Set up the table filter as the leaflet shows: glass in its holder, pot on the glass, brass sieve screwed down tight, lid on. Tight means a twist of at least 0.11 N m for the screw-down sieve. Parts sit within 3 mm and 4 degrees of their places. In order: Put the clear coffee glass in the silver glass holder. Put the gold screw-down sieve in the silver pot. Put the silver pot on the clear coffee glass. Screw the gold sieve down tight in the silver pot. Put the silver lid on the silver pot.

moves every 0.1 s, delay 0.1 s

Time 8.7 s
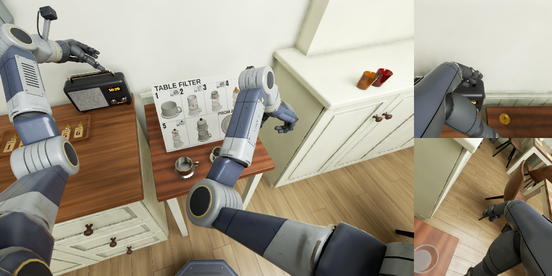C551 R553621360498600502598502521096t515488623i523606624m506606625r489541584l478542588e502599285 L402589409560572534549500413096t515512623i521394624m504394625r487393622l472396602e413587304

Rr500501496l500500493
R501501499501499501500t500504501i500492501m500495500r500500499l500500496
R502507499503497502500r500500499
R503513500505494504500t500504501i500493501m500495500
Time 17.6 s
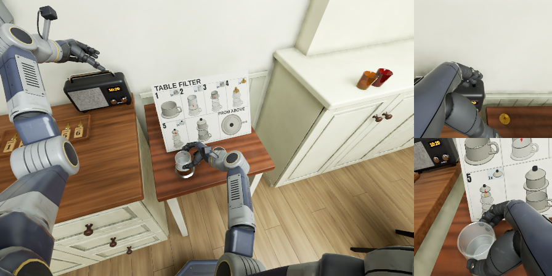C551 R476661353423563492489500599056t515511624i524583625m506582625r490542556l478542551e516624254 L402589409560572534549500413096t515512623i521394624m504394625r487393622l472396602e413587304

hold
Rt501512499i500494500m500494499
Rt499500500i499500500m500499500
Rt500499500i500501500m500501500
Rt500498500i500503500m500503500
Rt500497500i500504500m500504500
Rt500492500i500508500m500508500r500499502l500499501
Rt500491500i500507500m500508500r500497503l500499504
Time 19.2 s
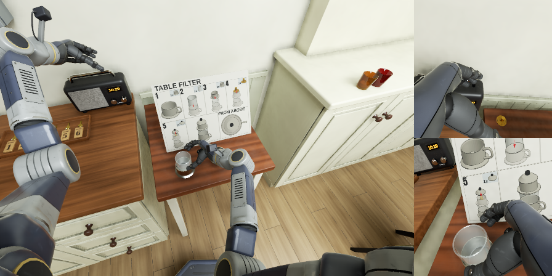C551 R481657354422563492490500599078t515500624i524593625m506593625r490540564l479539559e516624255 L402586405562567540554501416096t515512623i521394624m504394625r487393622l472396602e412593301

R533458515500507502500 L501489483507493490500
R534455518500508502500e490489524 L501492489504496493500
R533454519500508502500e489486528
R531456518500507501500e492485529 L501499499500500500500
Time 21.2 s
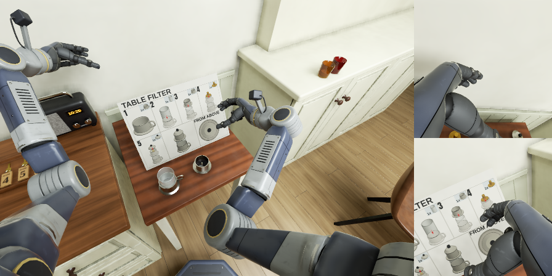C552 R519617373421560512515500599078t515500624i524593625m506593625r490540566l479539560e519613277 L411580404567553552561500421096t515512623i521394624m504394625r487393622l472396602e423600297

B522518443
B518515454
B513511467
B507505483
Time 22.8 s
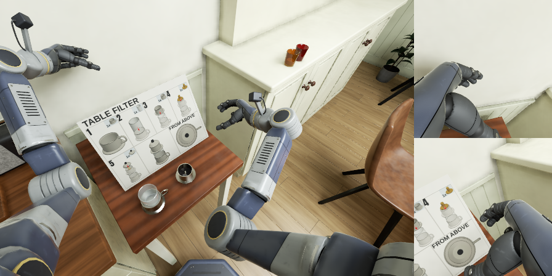C552 R513624368420560511514500599078t515500624i524593625m506593625r490540566l479539560e513617273 L404587397567553552562500421096t515512623i521394624m504394625r487393622l472396602e418605294

R501520499e500520501 L501519499e500519501
R501519499e500519501 L502519498e500519501
R501517498e500518502 L502517498e500518501
R501518499e500519502 L501517499e500518501
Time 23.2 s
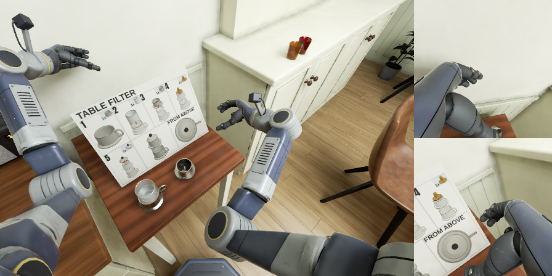C552 R513622369420560511513500599078t515500624i524593625m506593625r490540566l479539560e514615273 L404584397566553553562500422096t515512623i521394624m504394625r487393622l472396602e418603294

R501516499e499518503 L501515499e499517502
R501509499e499513504 L501509499e498512502
hold
hold
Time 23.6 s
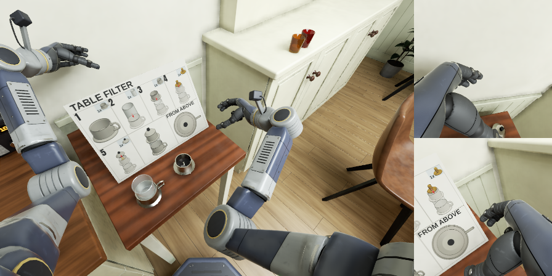C552 R509620368420560511513500599078t515500624i524593625m506593625r490540566l479539560e510616273 L400583396566553553562500422096t515512623i521394624m504394625r487393622l472396602e414603294

hold
hold
hold
Lm500501500
Li498500500m500515500r500508501l500501501
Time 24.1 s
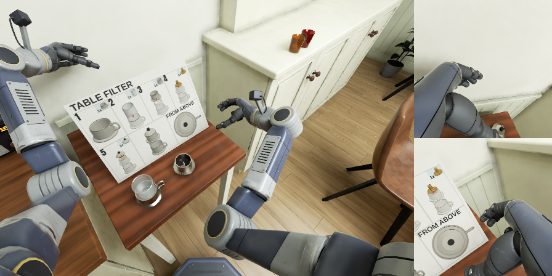C551 R509620368420560511513500599078t515500624i524593625m506593625r490540566l479539560e510616273 L400583396566553553562500422096t515512623i521394624m504394625r487393622l472396602e414603294

Li496500500m500547485r500538496l502520507
Li495500500m501555465r502563471l505552498
Lm502542453r502554450l507563471
Li498500500m502518464r502527451l505542452
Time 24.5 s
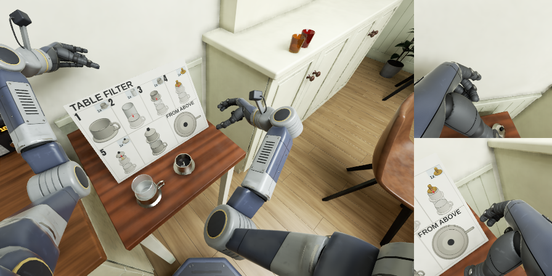C551 R509620368420560511513500599078t515500624i524593625m506593625r490540566l479539560e510616273 L400583396566553553562500422077t515512623i517395624m505446601r488446607l475434607e414603294

Lr501505472
Lm501502494l500500482
hold
L498502497500501502500t500492501i500508501m500500499r500500499l501500498
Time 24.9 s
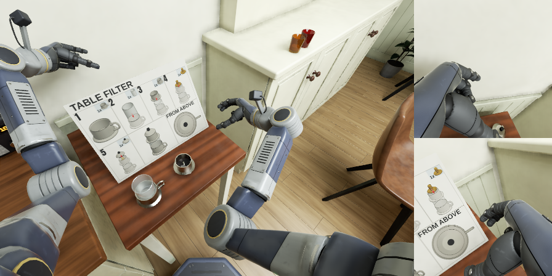C552 R509620368420560511513500599078t515500624i524593625m506593625r490540566l479539560e510616273 L400583396566553553562500422072t515512623i516395624m506456575r490460567l478461561e414603294

L491508493498502504500t500488501i500511501
L487512491497504507500t500487501i500512501
L486511491496506510500t500487500i500513500
L487511492495507513500t500487500i500514500
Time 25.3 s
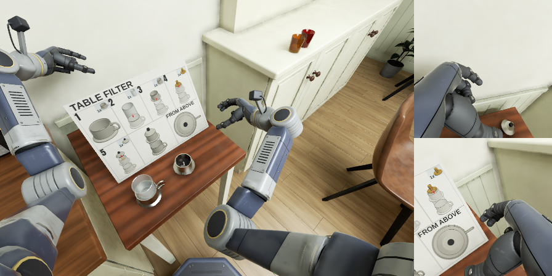C552 R509620368420560511513500599078t515500624i524593625m506593625r490540566l479539560e510616273 L396587394564560548559502419053t515500624i516407625m506456574r490460566l479461560e412603293

L486513491494507515500t500487500i500513500
L487513491494508515500t500487500i500513500
L486513491494508515500t500489500i500511500
L486514492494508515500t500491500i500505500
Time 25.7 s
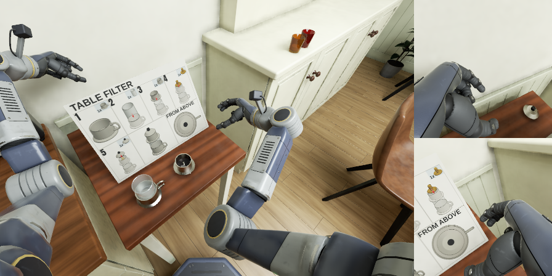C552 R509620368420560511513500599078t515500624i524593625m506593625r490540566l479539560e510616273 L389594390554577535548506412029t515484624i516424625m506456574r490460566l479461560e407599292

L487514492494508515500t500499500i500503500
L488514492494508515500t500498500i499501500
L487514491494508515500t500494499i500509499m500500499r500500499l500500499
L488515491494508515500t500498500i500501500m500500501
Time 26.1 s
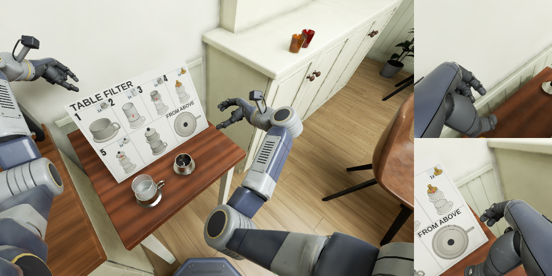C552 R509620368420560511513500599078t515500624i524593625m506593625r490540566l479539560e510616273 L382601386538590521535507406021t515479624i515429625m506456574r490460566l479461560e403596292

L489515492494508515500t501490498i501509498m500500499r500500499
L489516492494508516500t500502500i500497500m500500501r500500501
L489517492494508515500r500500501
L490519493494507515500
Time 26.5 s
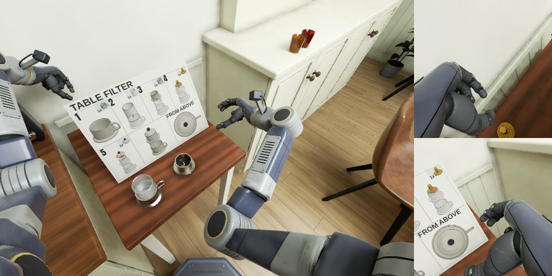C551 R509620368420560511513500599078t515500624i524593625m506593625r490540566l479539560e510616273 L375609383518598509521505402014t516473624i516433624m506456574r490460566l479461559e401595291

L492521494494507515500
L494528498495506511500
L493535505498503505500
L493539508
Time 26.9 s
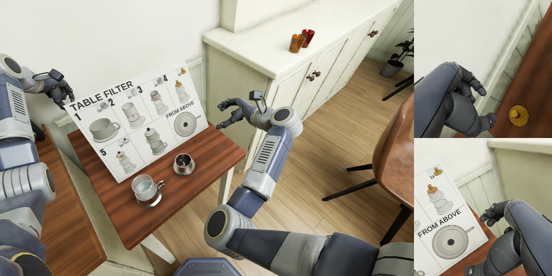C551 R509620368420560511513500599078t515500624i524593625m506593625r490540566l479539560e510616273 L370621381500600500511500401019t515477624i516430625m506456575r490460566l479461559e401596290

L495538506
L498533502
L502527498
L504522496
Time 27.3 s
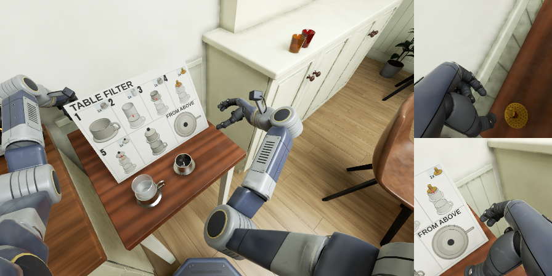C552 R509620368420560511513500599078t515500624i524593625m506593625r490540566l479539560e510616273 L368637384500600500511500401019t515477624i516430625m506456575r490460566l479461559e403598290

L504516496
L504509496
hold
L501500498
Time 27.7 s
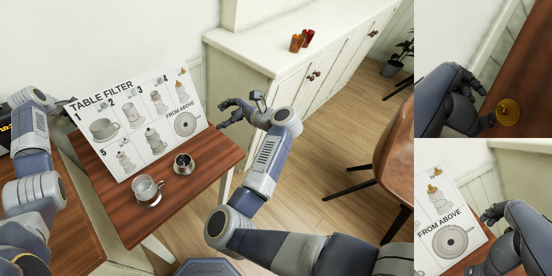C551 R509620368420560511513500599078t515500624i524593625m506593625r490540566l479539560e510616273 L370643383500600500511500401019t515477624i516430625m506456575r490460566l479461559e404602288

hold
hold
L503503497
L505508495
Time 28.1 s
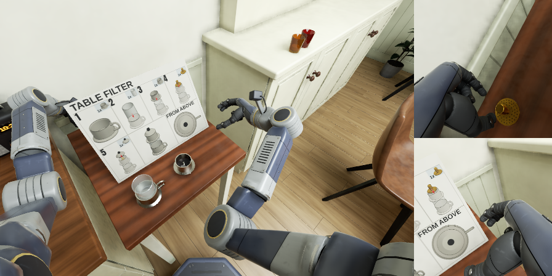C551 R509620368420560511513500599078t515500624i524593625m506593625r490540566l479539560e510616273 L369644382500600500511500401019t515477624i516430625m506456575r490460566l479461559e404603288

L506512494
L506512494
L504509496
L502506498
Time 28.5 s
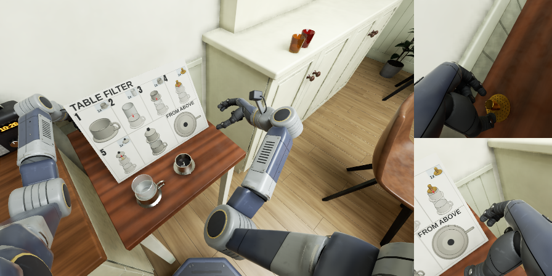C551 R509620368420560511513500599078t515500624i524593625m506593625r490540566l479539560e510616273 L372649380500600500511500401019t515477624i516430625m506456575r490460566l479461559e406606285

L501502499
L501500499
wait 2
Lt500496500i499502500
Li499503500
